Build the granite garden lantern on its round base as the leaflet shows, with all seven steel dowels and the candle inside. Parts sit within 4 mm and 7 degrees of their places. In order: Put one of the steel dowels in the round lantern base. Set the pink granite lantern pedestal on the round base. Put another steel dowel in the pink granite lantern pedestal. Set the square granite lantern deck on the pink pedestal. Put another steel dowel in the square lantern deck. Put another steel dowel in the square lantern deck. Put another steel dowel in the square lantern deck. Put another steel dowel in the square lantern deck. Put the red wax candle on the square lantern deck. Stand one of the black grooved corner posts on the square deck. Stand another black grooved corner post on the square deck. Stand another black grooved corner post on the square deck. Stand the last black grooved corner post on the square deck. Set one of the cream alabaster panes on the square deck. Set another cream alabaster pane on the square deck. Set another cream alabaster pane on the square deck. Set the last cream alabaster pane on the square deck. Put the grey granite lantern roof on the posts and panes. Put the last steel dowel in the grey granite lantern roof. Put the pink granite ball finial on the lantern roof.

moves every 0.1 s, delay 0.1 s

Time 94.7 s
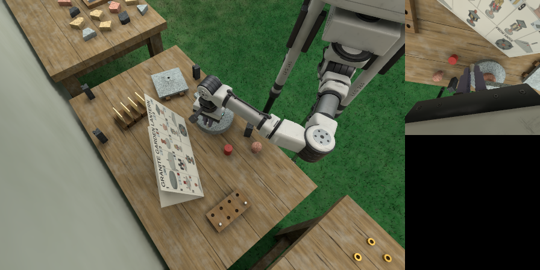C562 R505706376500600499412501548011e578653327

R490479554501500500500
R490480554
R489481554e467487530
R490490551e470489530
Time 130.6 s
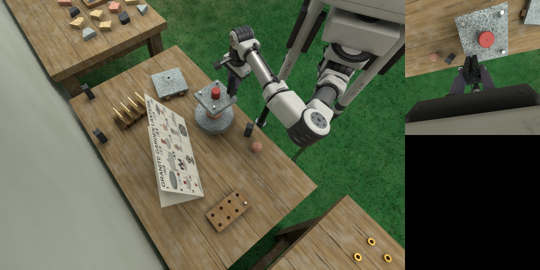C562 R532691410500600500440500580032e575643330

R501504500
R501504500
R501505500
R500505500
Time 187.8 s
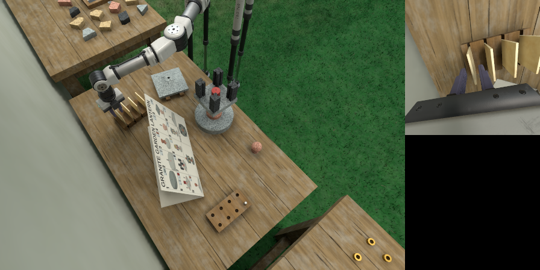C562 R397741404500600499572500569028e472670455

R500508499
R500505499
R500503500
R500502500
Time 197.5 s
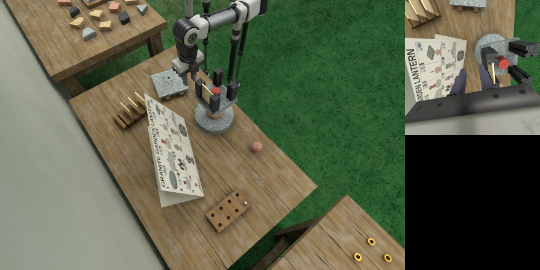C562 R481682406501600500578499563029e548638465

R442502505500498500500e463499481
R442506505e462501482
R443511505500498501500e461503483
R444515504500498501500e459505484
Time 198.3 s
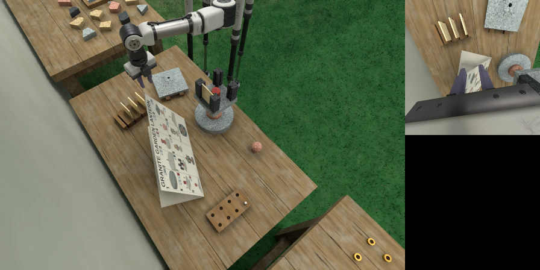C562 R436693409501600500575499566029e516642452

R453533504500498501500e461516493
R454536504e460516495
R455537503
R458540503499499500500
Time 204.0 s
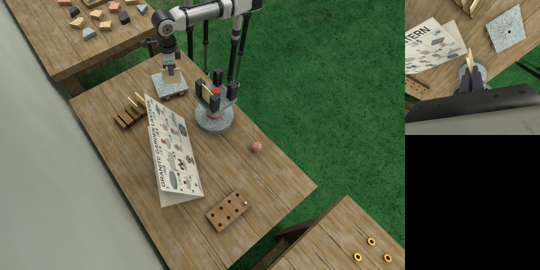C562 R473681418500600500484500599004e549630468

R550471504500479499500e529485529
R549471504500480500500e527485530
R549471505501480500500e524486530
R549475505501480500500e522488529
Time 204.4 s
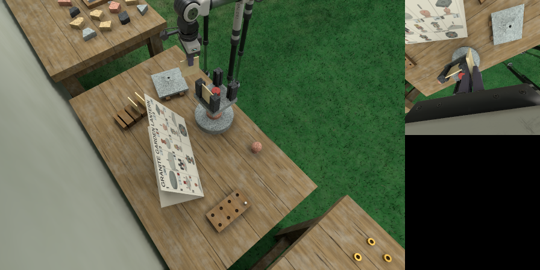C562 R493669420500600500457500590004e560625480

R544492504500482500500e521495525
R536509503500485500500e519502520
R522519501500491500500e513506511
R509518500
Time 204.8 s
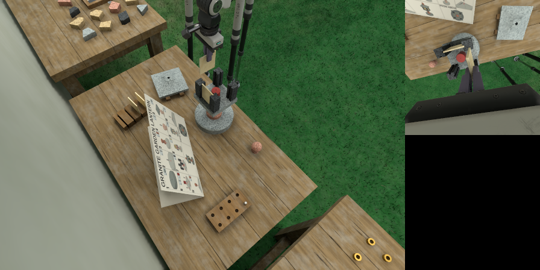C562 R507670421500600500440500580004e567625488

R501513500
R500507500
R500503500
hold
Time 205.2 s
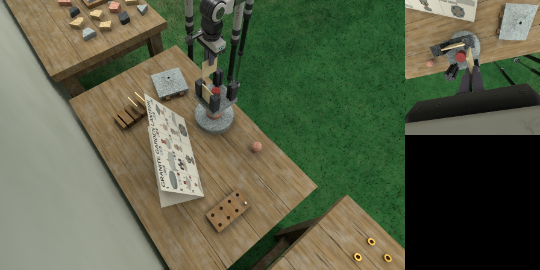C562 R508674421500600500439500579004e568626488

R500501500
R500500500
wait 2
R500501500
R500503500501500499500
R501505501
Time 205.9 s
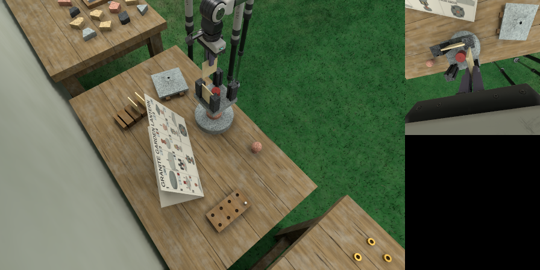C562 R508674421500600500439500579004e568627488

R501505501
R501506500
R500506500
R500506500
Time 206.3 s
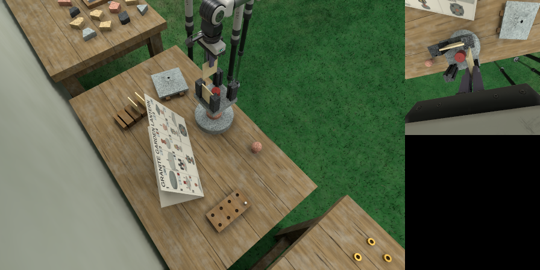C562 R508676421501600501439500579004e569628488

R500505500
R500504500
hold
hold
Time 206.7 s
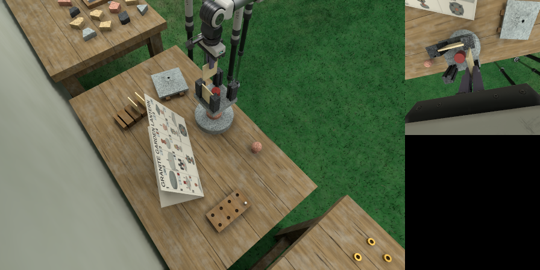C562 R508678421501600501439500579004e569628488

hold
R500508500
R500517500500499500500e502505499
R500526500e503509498
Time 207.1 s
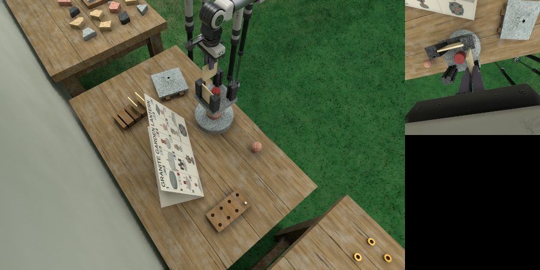C562 R508682421501600501439500579004e569630487

R500528500e504512498
R500530500e504514497
R500529500e503513497
R500525500e503511498
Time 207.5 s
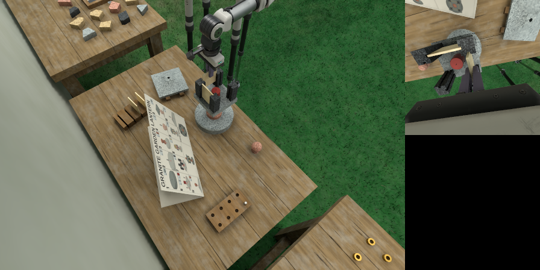C562 R508693421501600501439500579004e571635486

R500520500e502510498
R500511500e501505499
Re500501500
hold
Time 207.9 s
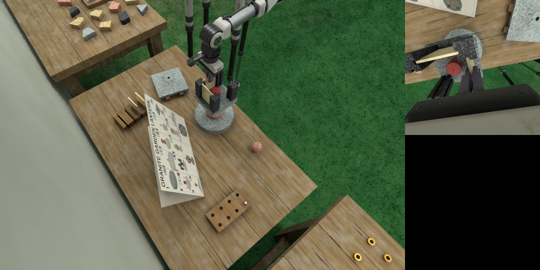C562 R508699421501600501439500579004e571637486

hold
hold
R500500500500500500524
hold
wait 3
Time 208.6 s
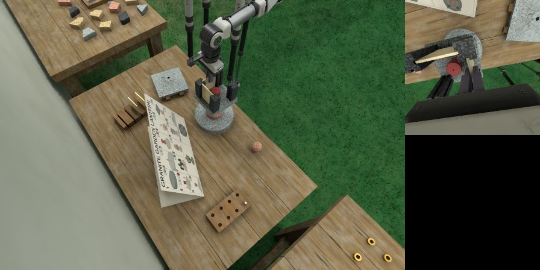C562 R508699422501600501439500579020e571637486

hold
hold
hold
R500495500
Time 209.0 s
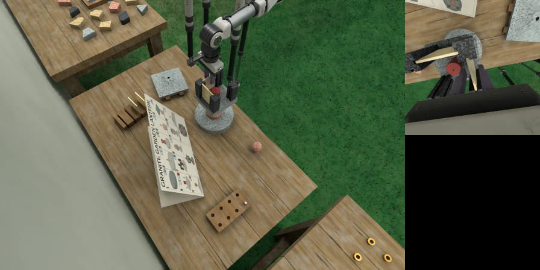C562 R508699422501600501439500579028e571637486

R500485500
R498473500500501500500
R494462500500503500500e493482500
R483465499500508500500e488483494
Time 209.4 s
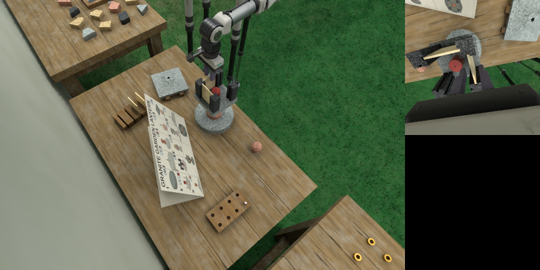C562 R507689421501600501440500580028e570633486

R469479499500514500500e483491485
R459498499501518500500e479501477
R455510499501520501500e478506474
R455516499500520501500
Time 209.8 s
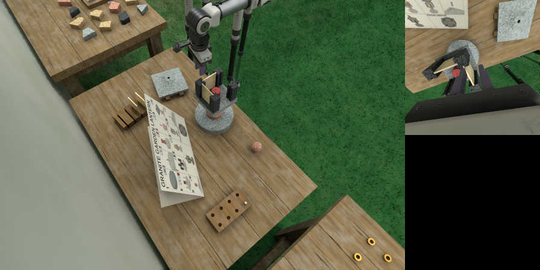C562 R493686421501600501459499591028e562632478

R455518499499520501500
R455518499499520500500
R455518499500519500500e471510475
R456517499500519500500e470509477
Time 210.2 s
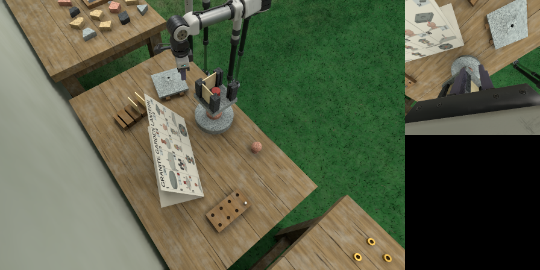C562 R475693421501600501486499599028e552636468

R456517499500520501500e469510478
R455517499500520501500e468511479
R456518499499520501500
R455518500499520501500
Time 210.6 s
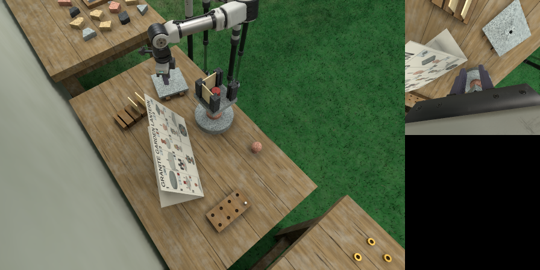C562 R457700420500600501513499599028e539641459

R456518499499519500500
R455517499500519500500e461510485
R455517499500520501500
R455517499500520501500
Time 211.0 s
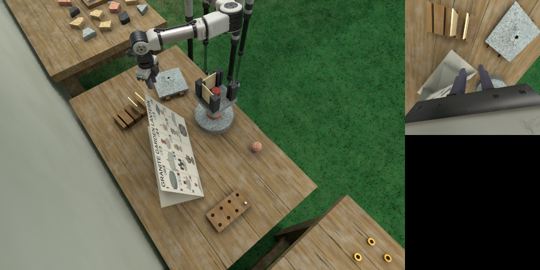C562 R439707420500600501540499592028e524646453

R456517499499520501500
R456520499499519501500e460512493
R456525499499519501500
R462531499499516500500
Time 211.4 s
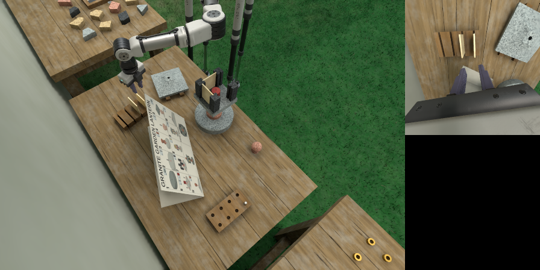C562 R421715420500600501563500578028e507652450

R472538499500512500500
R484537499500507500500
R493529500e494514500
R498517500499501501500e500506500
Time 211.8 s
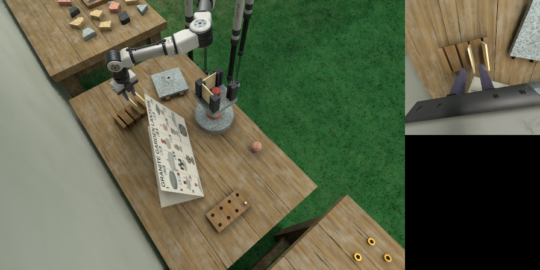C562 R413729420500600501572499569028e499660449

R500509500e501501500
R500505500e501502500
R500502500
R500501500
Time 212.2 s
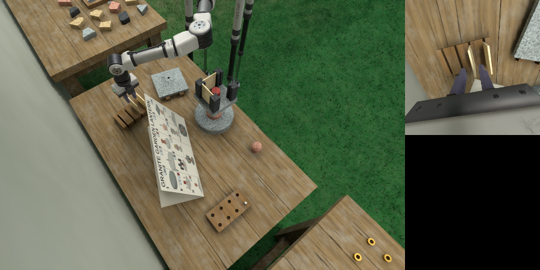C562 R413732420500600500572500569028e499661449

R500500500
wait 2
R500507501
R500514501500500499500
R500521501
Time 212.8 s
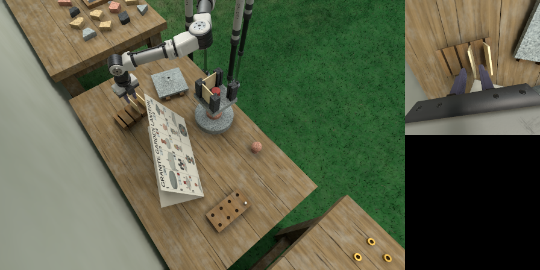C562 R413734420500600500572500569028e498662449

R499522500
R499519500499500500500
R500514499
R500508500
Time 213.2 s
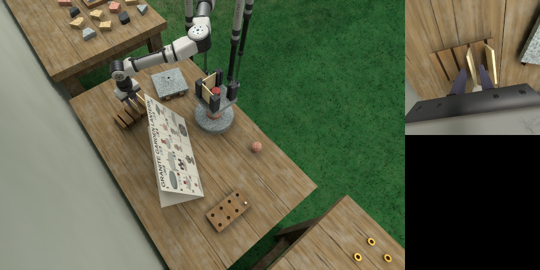C562 R413742420501600499572500569028e497667449

R501505500
R500502500
R500502499
hold
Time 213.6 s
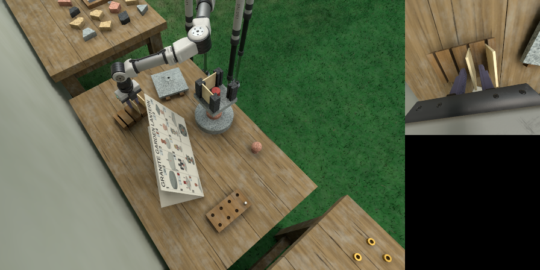C562 R413743420501600499572500569028e497667449

hold
hold
R500500500500500500471
hold
hold
